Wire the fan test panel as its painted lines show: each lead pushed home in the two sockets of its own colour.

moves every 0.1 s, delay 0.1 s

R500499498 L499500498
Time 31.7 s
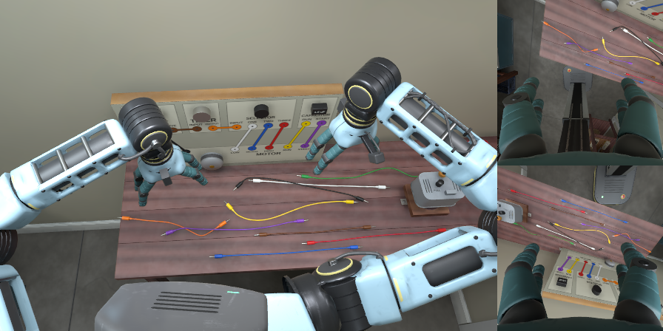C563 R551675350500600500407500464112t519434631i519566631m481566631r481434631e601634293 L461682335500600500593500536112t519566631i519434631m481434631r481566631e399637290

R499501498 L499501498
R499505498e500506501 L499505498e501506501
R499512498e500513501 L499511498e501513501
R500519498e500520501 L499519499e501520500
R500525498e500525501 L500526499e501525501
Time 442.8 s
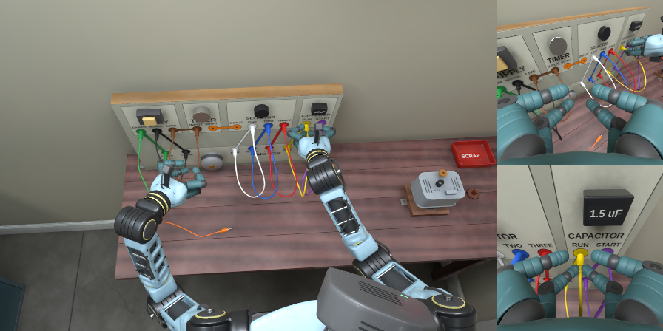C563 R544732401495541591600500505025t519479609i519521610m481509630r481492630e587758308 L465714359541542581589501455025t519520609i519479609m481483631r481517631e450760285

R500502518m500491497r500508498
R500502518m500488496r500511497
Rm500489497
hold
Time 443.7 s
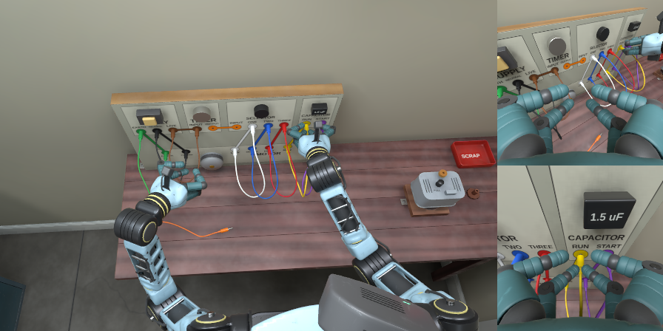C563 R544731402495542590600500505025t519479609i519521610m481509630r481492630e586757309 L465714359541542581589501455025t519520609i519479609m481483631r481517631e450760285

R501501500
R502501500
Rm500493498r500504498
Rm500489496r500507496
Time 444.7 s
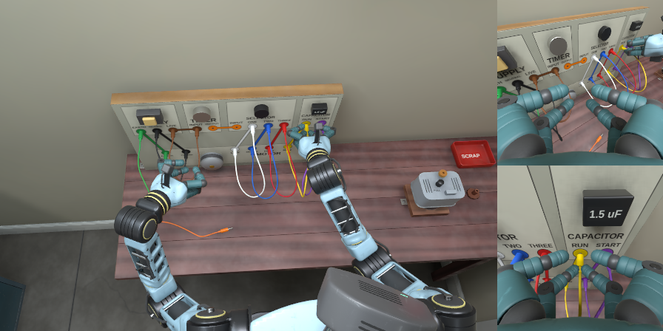C563 R545732401495541591600500505025t519479609i519521610m481508630r481491630e586759308 L465714360541542581589500455025t519520609i519479609m481483631r481517631e450760285

R500501516
R500502519m500493499r500507499
R500502520m500491499r500508499
R500503520m500493500r500507500
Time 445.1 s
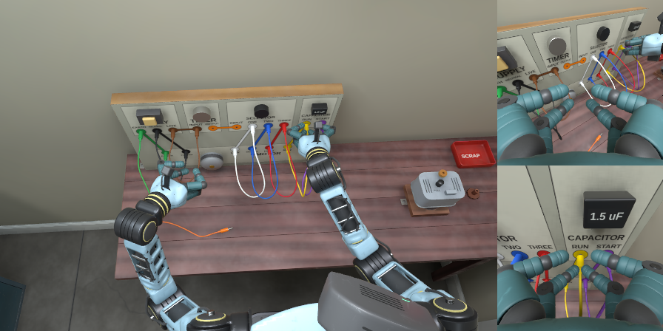C563 R544732402495542591600500505025t519479609i519521610m481509629r481492629e587757309 L465714359541542581589501455025t519520609i519479609m481483631r481517631e450760285

Rm500493501r500507501
R500504521r500507500
Rr500508499
R501503516
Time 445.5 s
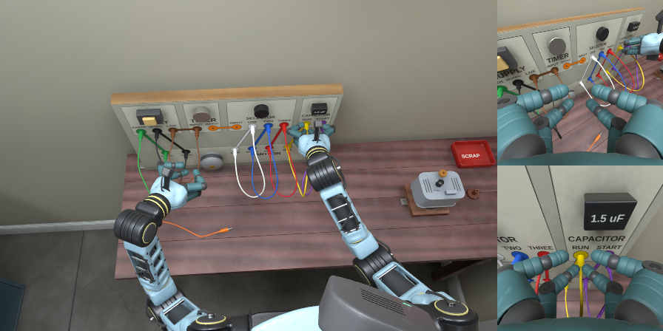C563 R544732403495542590600500505025t519479609i519521610m481510631r481492631e586757310 L466713358541542581589501455025t519520609i519479609m481483631r481517631e450760285

R501503511
R502502505
R502502500
R502501496
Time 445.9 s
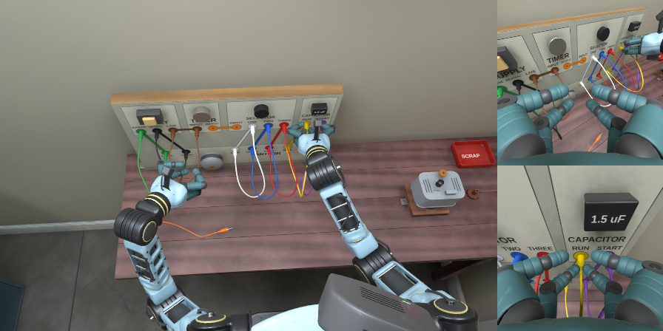C563 R544731403495542590600500505025t519479609i519521610m481510632r481492631e586757310 L465714359541542581589501455025t519520609i519479609m481483631r481517631e450760285

Rr500504497
R501501498r500503497
Rm500493497r500503497
Rr500506496
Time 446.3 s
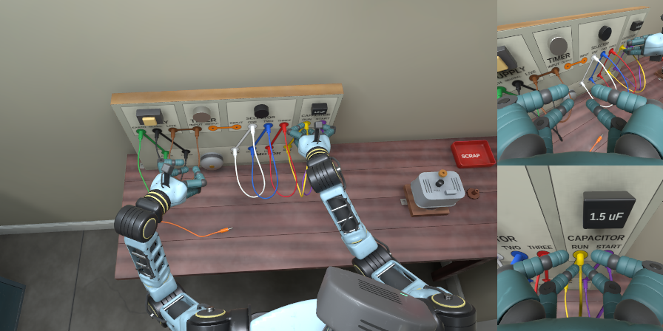C563 R545732402495541591600500505025t519479609i519521610m481509633r481491631e586758309 L465714360541542581589500455025t519520609i519479609m481483631r481517631e450760285

Rr500509495
Rr500512494
Rm500507500r500498498
R501500498m500508500r500493499
